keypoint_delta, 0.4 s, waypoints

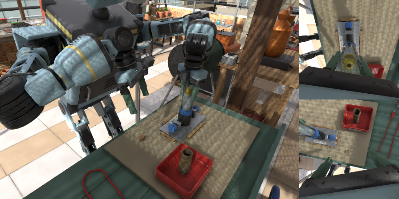R -21 355 551, 31 94 -10, -30 0 -95, 110. L 171 401 678, 0 100 1, 56 0 -83, 54. Base. Camera 566, 2 53 84, 100 -4 0

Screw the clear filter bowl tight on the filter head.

R500500499 L501502499440500501562500500 B500500500
